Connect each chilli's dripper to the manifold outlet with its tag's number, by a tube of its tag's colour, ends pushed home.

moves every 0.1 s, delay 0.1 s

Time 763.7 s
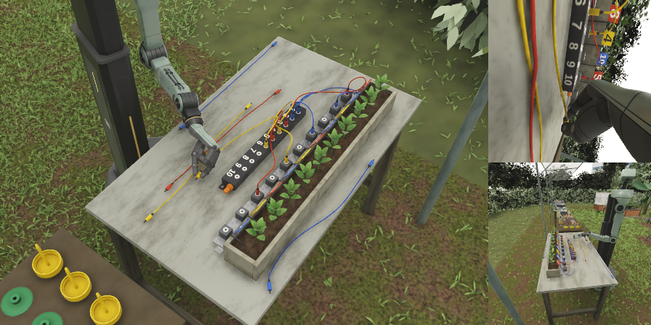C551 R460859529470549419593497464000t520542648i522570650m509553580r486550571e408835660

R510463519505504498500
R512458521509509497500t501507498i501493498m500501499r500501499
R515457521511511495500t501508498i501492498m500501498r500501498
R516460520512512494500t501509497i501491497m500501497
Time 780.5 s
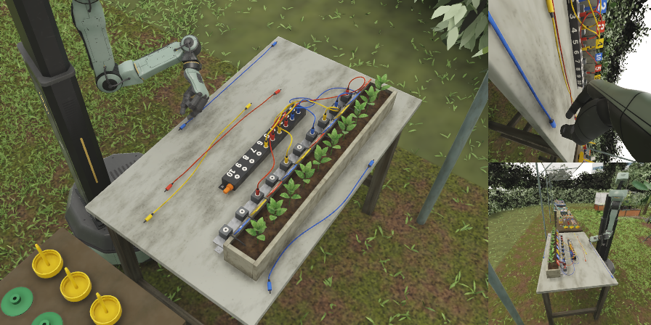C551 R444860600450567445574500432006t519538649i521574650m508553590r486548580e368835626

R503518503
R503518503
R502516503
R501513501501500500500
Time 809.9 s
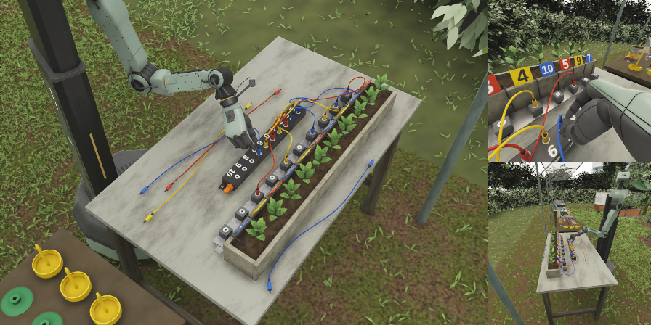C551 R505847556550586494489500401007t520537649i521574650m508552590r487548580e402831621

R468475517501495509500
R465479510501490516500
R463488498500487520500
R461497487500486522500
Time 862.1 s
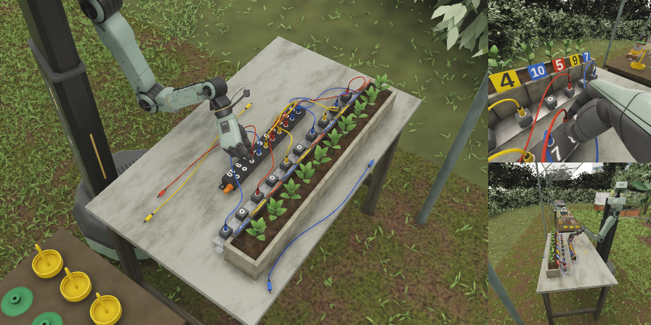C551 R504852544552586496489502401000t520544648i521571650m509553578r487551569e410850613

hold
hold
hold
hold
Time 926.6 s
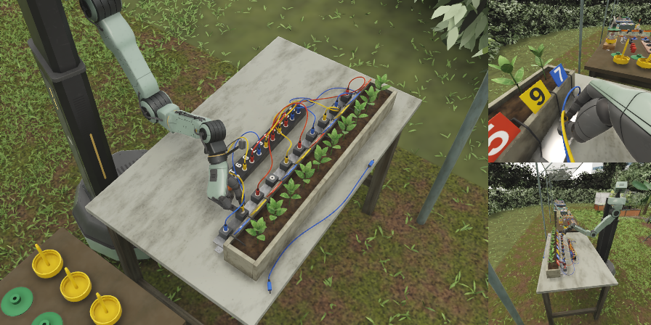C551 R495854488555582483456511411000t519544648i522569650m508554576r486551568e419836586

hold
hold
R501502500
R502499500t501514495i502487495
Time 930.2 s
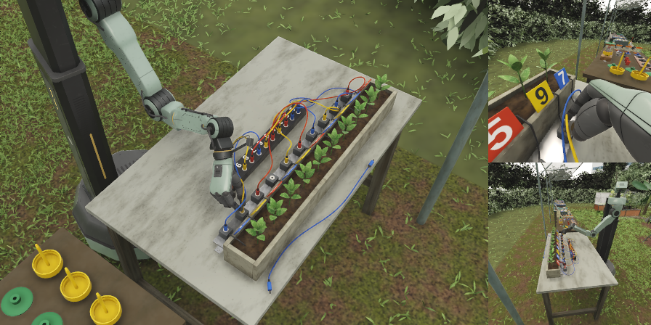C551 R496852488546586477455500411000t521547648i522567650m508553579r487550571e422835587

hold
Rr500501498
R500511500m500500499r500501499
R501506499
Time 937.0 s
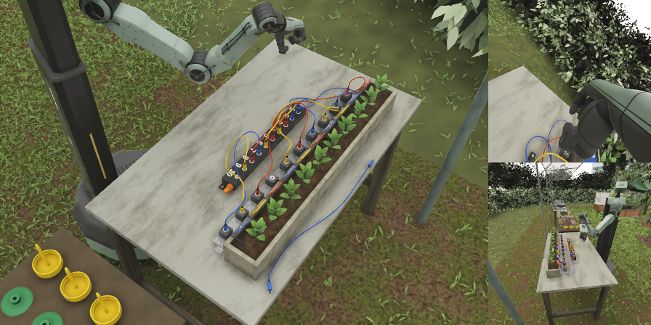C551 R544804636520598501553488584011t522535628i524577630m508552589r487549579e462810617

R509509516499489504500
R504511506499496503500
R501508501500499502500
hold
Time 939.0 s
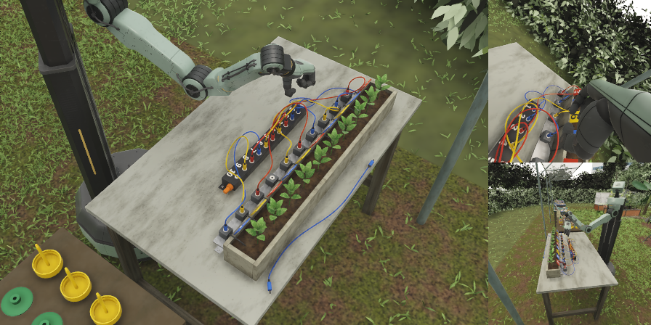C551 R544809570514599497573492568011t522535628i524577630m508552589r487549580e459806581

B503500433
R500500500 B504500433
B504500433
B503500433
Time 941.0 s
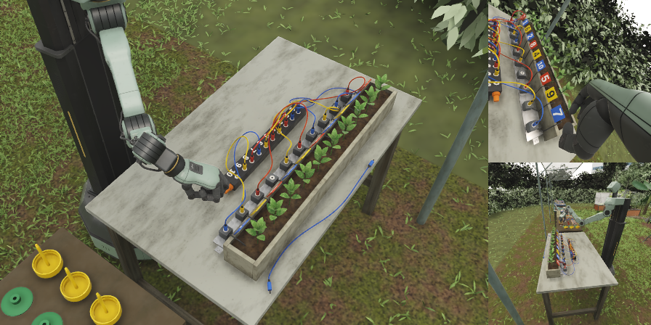C551 R474808464509599489600492505011t522535628i524577630m508552589r487549580e415806527

B521500494
B533500489
B542499486
B549499483
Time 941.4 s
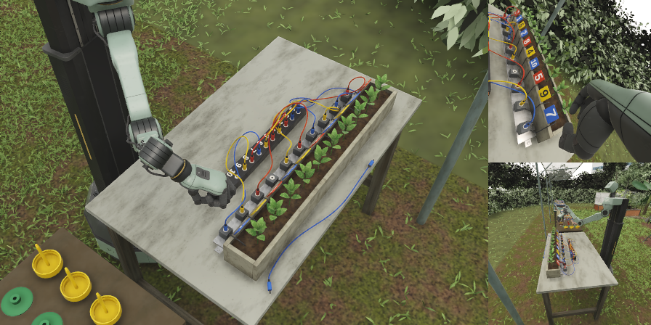C551 R481808455508599488600492502011t522535628i524577630m508552589r487549580e424806520

R500500499 B553499484
B556499484
B556499483
B553499484
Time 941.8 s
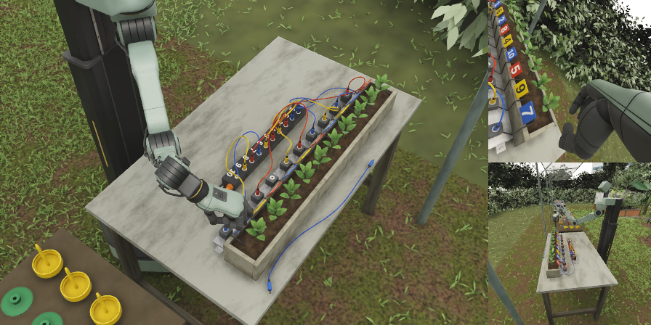C551 R493808437507599488600492497011t522535628i524577630m508552589r487549580e440806505

B548499485
B541499487
B533499491
B523500495
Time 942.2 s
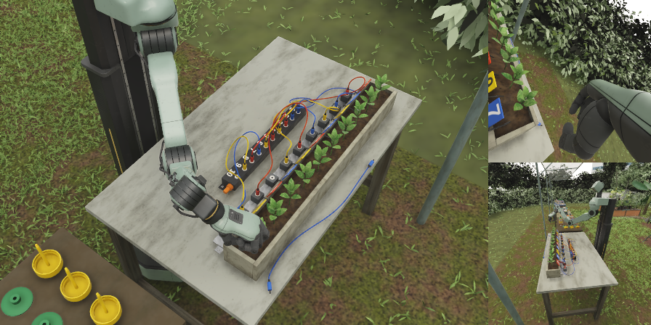C551 R502809422507599488599492493011t522535628i524577630m508552589r487549580e452806493

B511500498
hold
hold
hold
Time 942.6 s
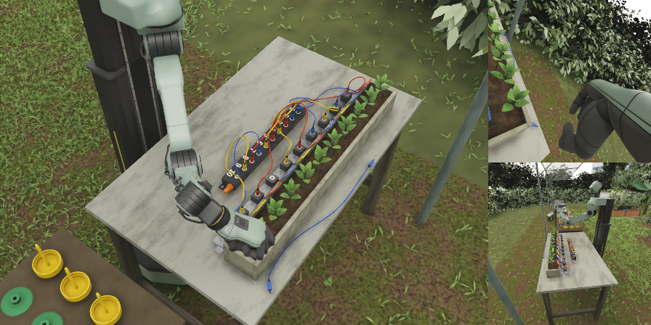C551 R503808421507599488599492492011t522535628i524577630m508552589r487549580e453806491

hold
R503503499
R506512500501498501500
R511523501502497501500
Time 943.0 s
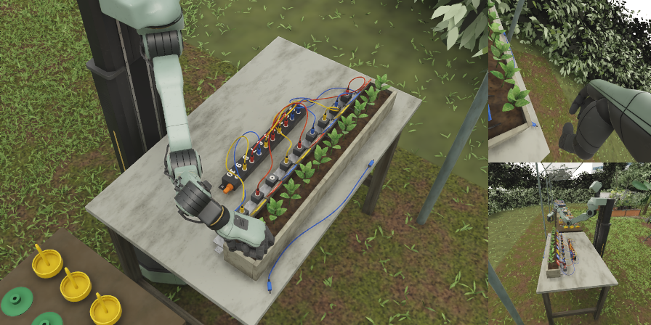C551 R505812420506599489600493494011t522535628i524577630m508552589r487549580e454806491

R517533501502495502500
R521540501503494502500
R522543501503494502500
R521543501503494502500
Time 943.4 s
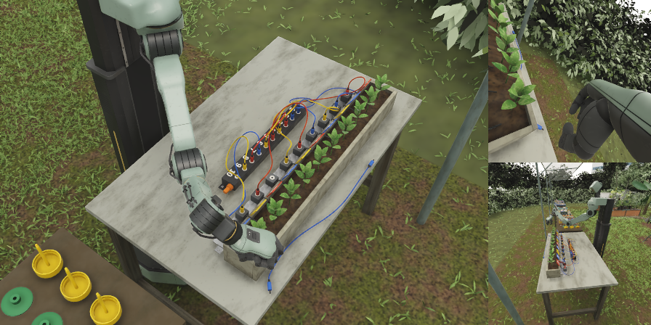C551 R513828421504600494600496502011t522535628i524577630m508552589r487549580e458808493

R518544501503494502500
R516545502503494503500
R511545502502494502500
R507543503502495501500
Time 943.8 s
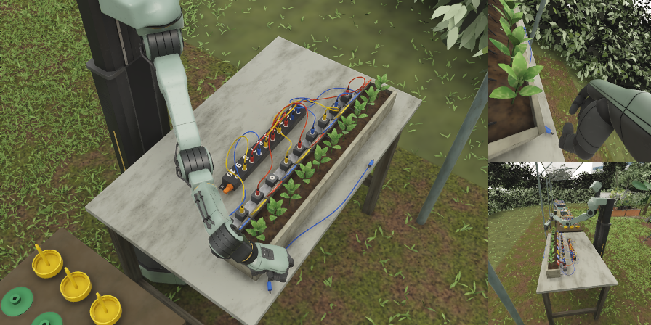C551 R519848422501600499599499511011t522535628i524577630m508552589r487549580e462807494

R503538503
R501531502
R499524502499500500500
R499518502
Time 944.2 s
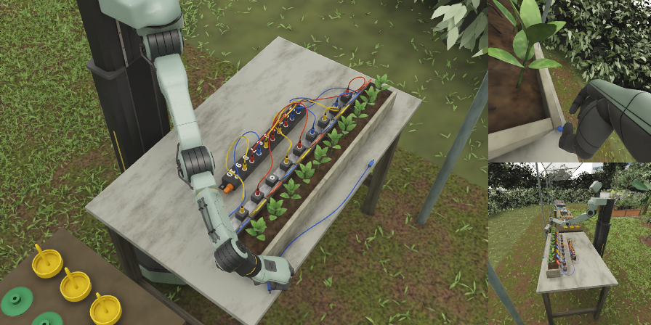C551 R520862423500600501599500513011t522535628i524577630m508552589r487549580e463808495

R500509501
R500502500
hold
hold
R499505500
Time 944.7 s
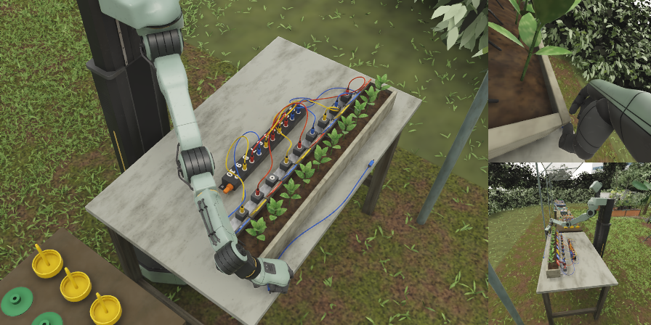C551 R520865423500600500599500513011t522535628i524577630m508552589r487549580e462809495

R498511501
R498513501
R499513500
R499512500
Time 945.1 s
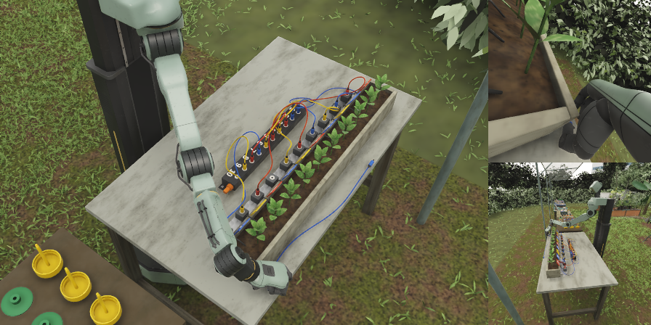C551 R519870423500600500599500513011t522535628i524577630m508552589r487549580e462809495

R500510500
R500505500
hold
Rt500501500i500499501
Rt500505500i500496501
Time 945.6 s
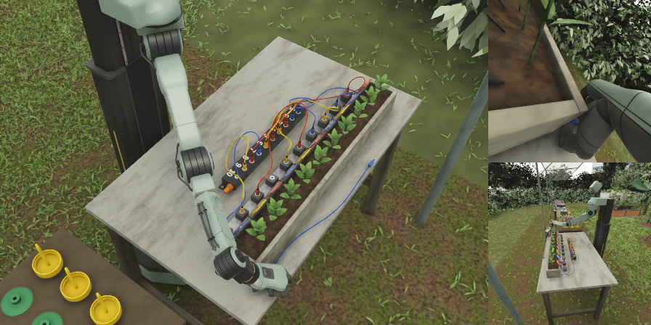C551 R519873423500600500599500513011t522535628i524577630m508552589r487549580e462809495

hold
Ri500496500
Ri500495500
hold
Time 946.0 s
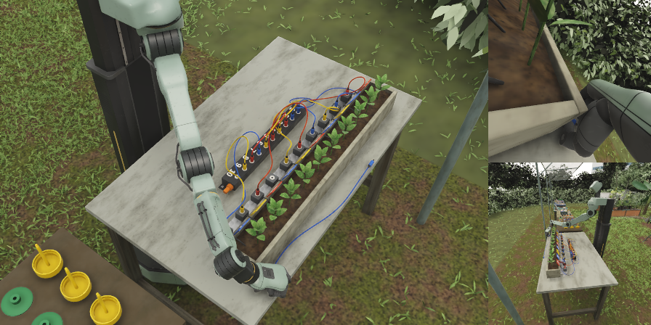C551 R519873423500600500599500513003t523540629i524572630m508552589r487549580e462809495

Rt500501500i501496501
Rt500503500i501496501
Rt500499500i500501500
Rt500502499i500498499m500500499r500500499
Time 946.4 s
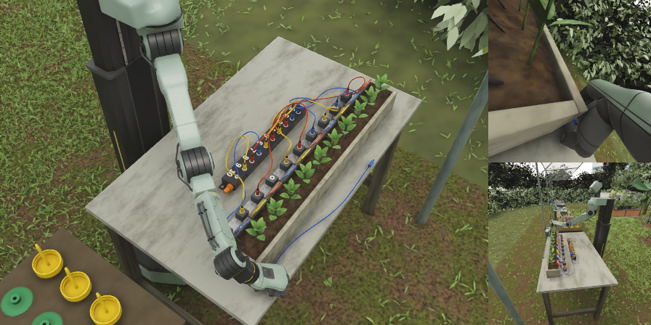C551 R519872423500600500599500513001t522540629i525569631m508552589r487549580e462809495

Rt500505497i500495497m500500496r500500496
Rt501508496i501493497
Rm500500496r500500496
R500499500t501508497i501493497m500500496r500500497
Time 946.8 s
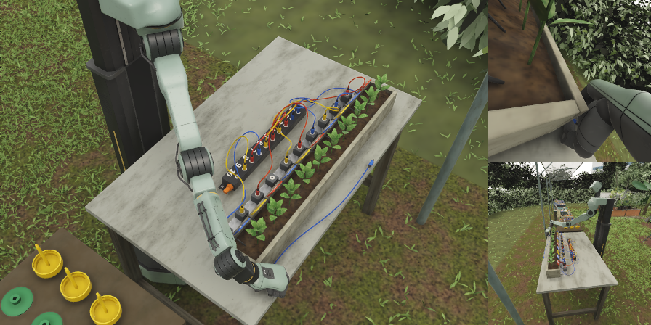C551 R519873423500600500599500513000t522542628i525568629m508553586r487549576e462809495

R500497500m500500496r500500497
R500494500m500500496r500500497
R500491501t501508497i501492497m500500496r500501497
R500488501m500500496r500501497
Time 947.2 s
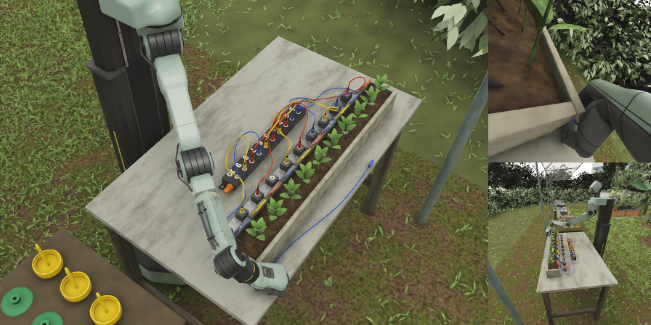C551 R519870423500600500599500513000t522542628i525567630m508553580r487549572e462810495

R501485500
R500481500m500501497r500501497
R500481500
R500488500
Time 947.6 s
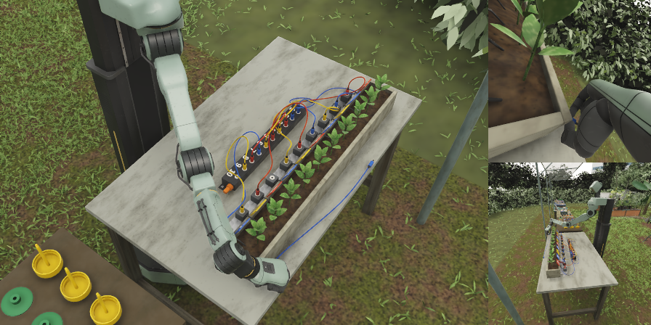C551 R519862423500600500599500513000t522542628i525567630m508554576r487550568e462810496

Rt502509496r500501499
hold
R500500500
hold
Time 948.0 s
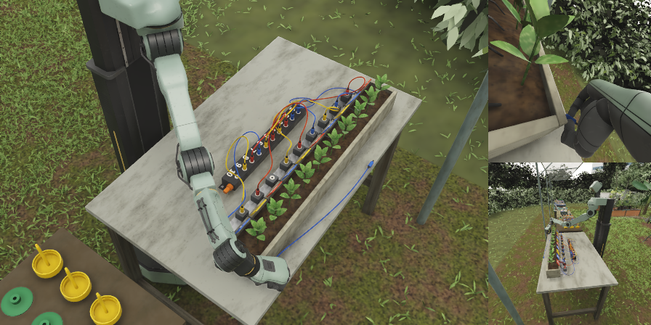C551 R519862423500600500599500513000t522542628i525567630m508554576r487551567e462809495

R500498500i502492495
R501490499498500500500t502510496i502491495
R501479499495500500500
R501467500493500499500
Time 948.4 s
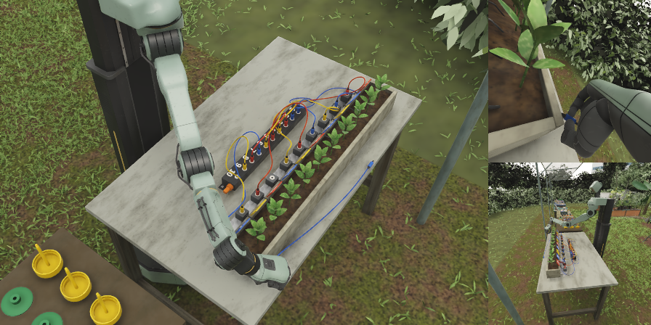C551 R520857423500600496599500513000t522542628i525567630m508554576r487551567e462811496

R500459501491500498500
R500455500488500498500
R499455501485500499500
R499455501483500498500
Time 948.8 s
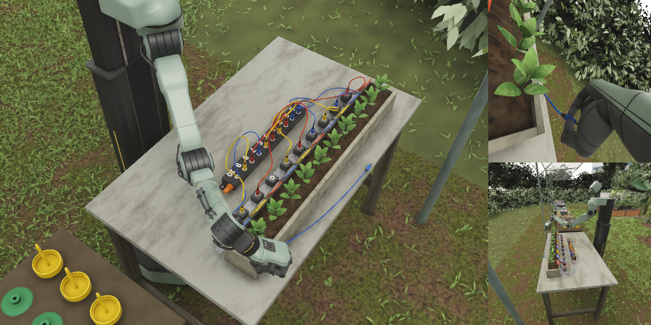C551 R520837422503597477599500513000t522542628i525567630m508554576r487551567e462816500

R500456502481500497500
R500456501479500497500
R500454501477500497500
R500449501477500498500
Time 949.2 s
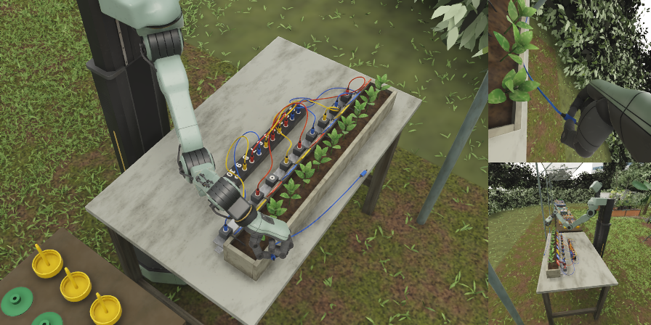C551 R520817421507585447599499513000t522542628i525567630m508554576r487551567e462821504

R499446501478500498500
R499443501480500497500
R500442501481500497500
R500443501482500498500
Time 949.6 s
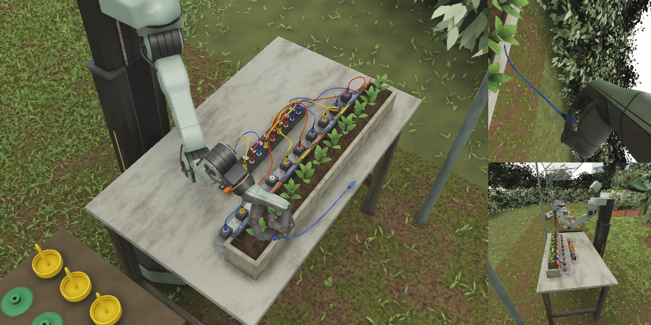C551 R519787421510561421599500513000t522542628i525567630m508554576r487551567e464820504

R499443501482500498500
R499442500483500498500
R499443500485500498500
R499443500487500498500
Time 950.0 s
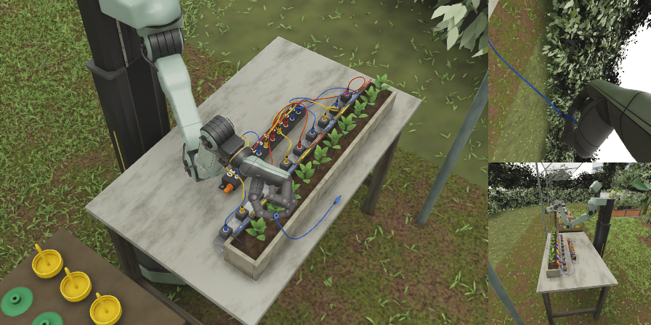C551 R519764421512542410599500513000t522542628i525567630m508554576r487551567e467813500

R498442499491500499500
R498442499494500499500
R498442499496500499500
R497442498497500500500
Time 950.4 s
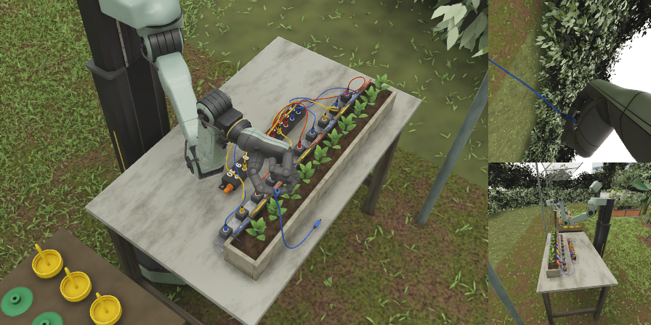C551 R518738420512532406599500513000t522542628i525567630m508554576r487551567e471796491

R497443498
R496442497
R496442497
R496442497
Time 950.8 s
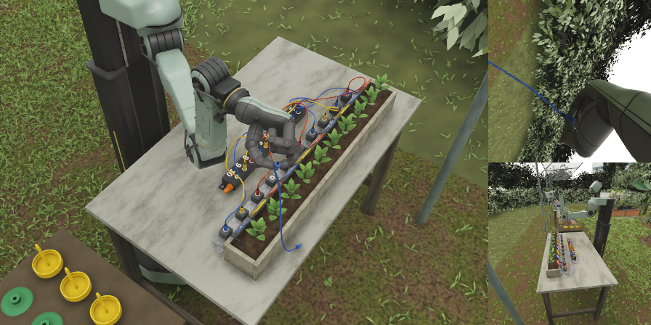C551 R517712418512531406599501513000t522542628i525567630m508554576r487551567e472772484

R496442497
R495442497
R495442497
R495442497
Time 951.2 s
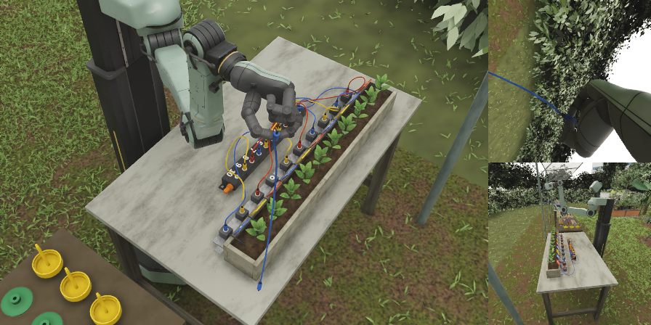C551 R515686417512532406599501513000t522542628i525567630m508554576r487551567e471747482

R496456497499500499500
R498480499
R500497499
hold
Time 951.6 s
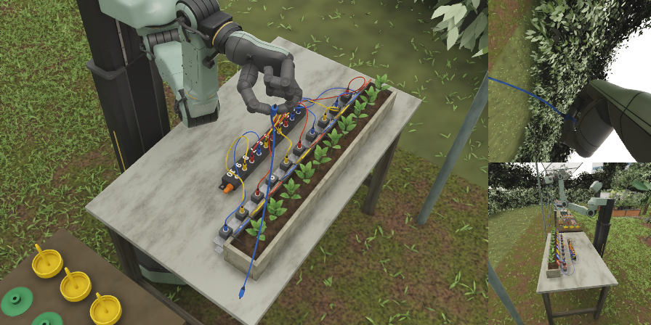C551 R513674416512531406599500513000t522542628i525567630m508554576r487551567e469735483

hold
hold
hold
R500499501
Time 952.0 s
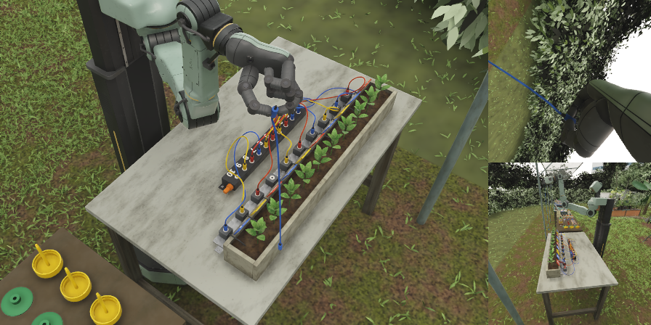C551 R513674416512531406599500513000t522542628i525567630m508554576r487551567e469735483

R500500501
hold
hold
hold
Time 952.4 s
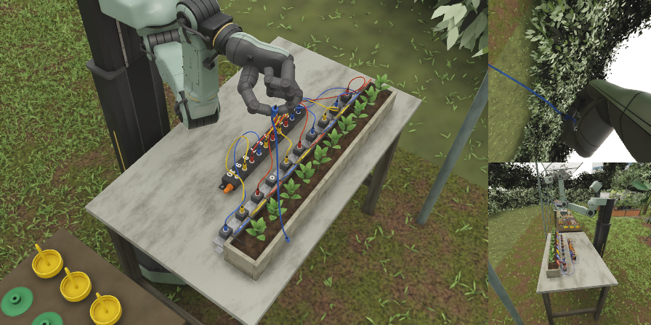C551 R513674416512531406599500513000t522542628i525567630m508554576r487551567e469735483

hold
hold
Rt503510496
hold
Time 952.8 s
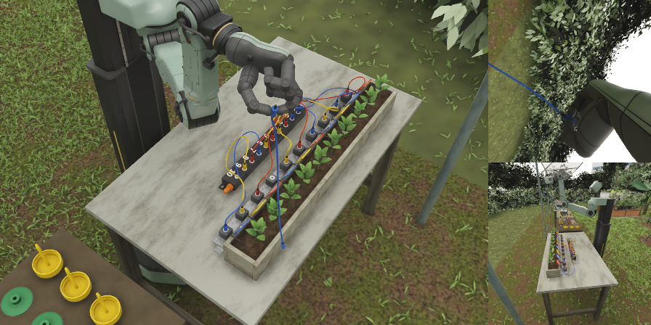C551 R513674416512531406599500513000t523542628i525567630m508554576r487551567e469735483

hold
hold
hold
hold
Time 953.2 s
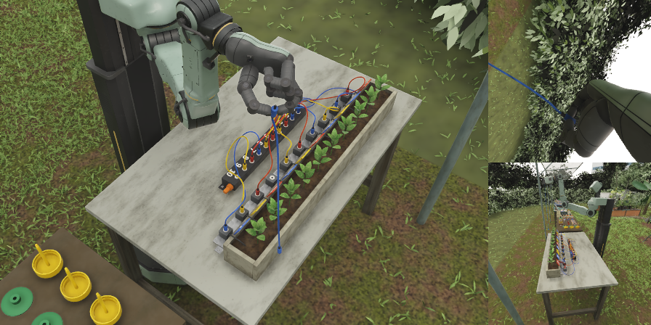C551 R513674416512531406599500513000t523542629i525567630m508554576r487551567e469735483

hold
hold
hold
hold
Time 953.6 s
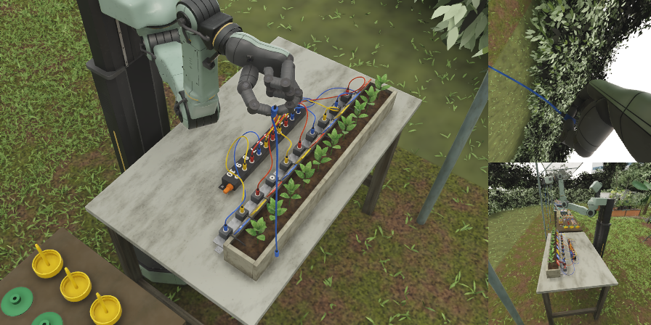C551 R513674416512531406599500513000t523542629i525567630m508554576r487551567e469735483

hold
hold
hold
hold
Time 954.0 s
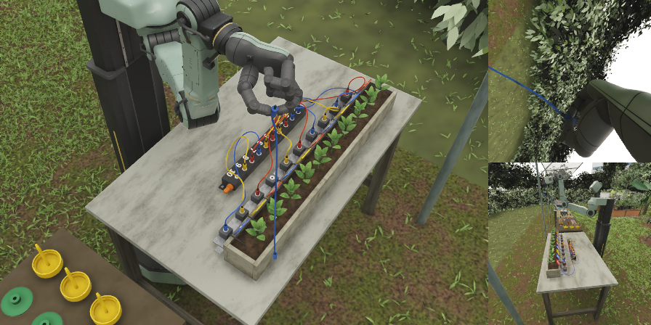C551 R513674416512531406599500513000t523542629i525567630m508554576r487551567e469735483

hold
hold
hold
B498500500
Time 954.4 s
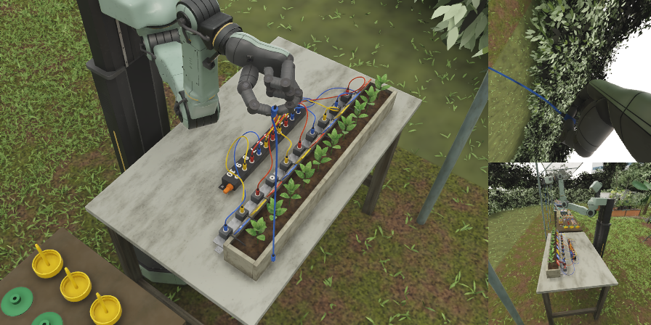C551 R513674416512531406599500513000t523542629i525567630m508554576r487551567e469735483

B492500500
B483500500
B474500500
R496497503 B465500500
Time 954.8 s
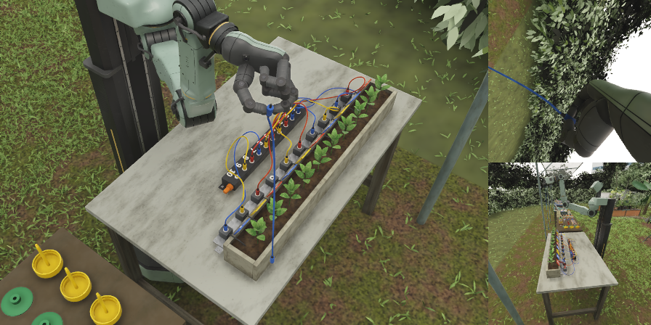C551 R507675421512531406599500513000t523542629i525567630m508554576r487551567e464735487

B458500500
B452500501
B448500501
B444500500
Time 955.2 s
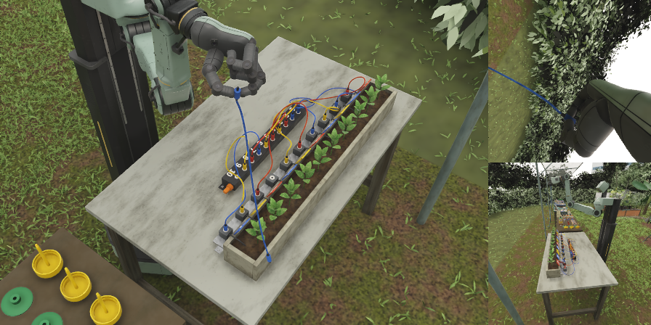C551 R489674434512531406599500513000t523542629i525567630m508554576r487551567e447735499

B442500500
B440500500
B440500500
B441500500
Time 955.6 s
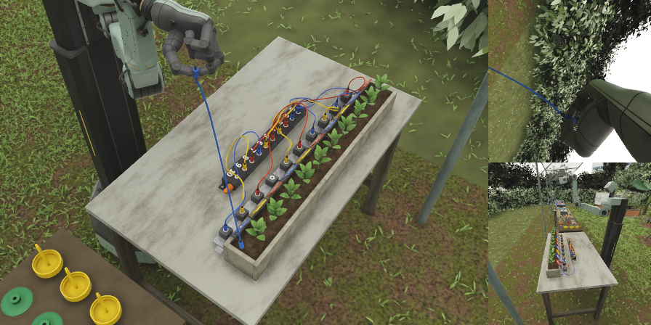C551 R470674448512531406599500513000t523542629i525567630m508554576r487551567e425735515

B445500501
B450500501
B455500500
B461500500
